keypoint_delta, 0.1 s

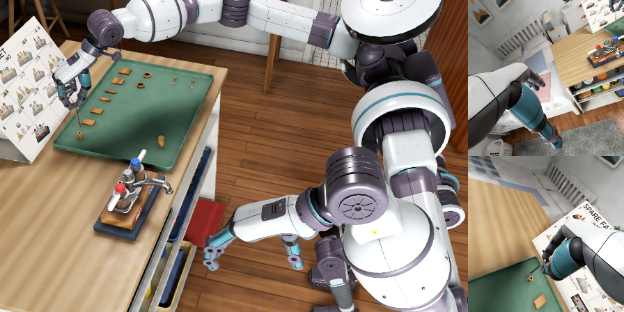R -427 928 1191, -5 100 -3, -88 -6 -47, 0, tips 21 46 152, 26 73 154, 9 55 79. L 83 698 489, -1 100 0, 100 1 -6, 119, tips 21 14 152, 30 -130 154, 6 -130 154. Camera 1927, 4 68 73, 100 -6 0

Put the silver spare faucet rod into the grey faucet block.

R523471465500500501501500500t504521492i502480492m500500500 L501500499499500501499500501
